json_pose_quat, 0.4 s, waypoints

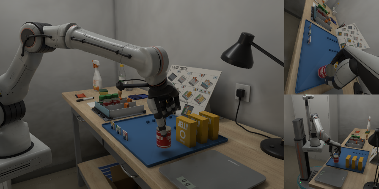R 448 -515 108, 13 -17 -98, 79 62 -1, 30, tips 21 30 176, 22 101 178, 9 62 97, -14 57 87, -30 56 78. Base. Camera -159 -1023 423, 68 69 -23, 71 -70 -2
{"arm": {"position": [0.448, -0.515, 0.108], "rotation": [0.094, 0.434, 0.895, -0.049], "gripper": 0.030, "thumb": [0.021, 0.030, 0.176], "index": [0.022, 0.101, 0.178], "middle": [0.009, 0.062, 0.097], "ring": [-0.014, 0.057, 0.087], "little": [-0.030, 0.056, 0.078]}, "base": [0.000, 0.000, 0.000]}

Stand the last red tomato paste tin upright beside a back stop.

{"arm": {"position": [0.483, -0.448, 0.158], "rotation": [0.093, 0.434, 0.895, -0.050], "gripper": 0.016, "thumb": [0.023, 0.048, 0.173], "index": [0.024, 0.084, 0.174], "middle": [0.009, 0.062, 0.091], "ring": [-0.014, 0.058, 0.081], "little": [-0.030, 0.058, 0.073]}}
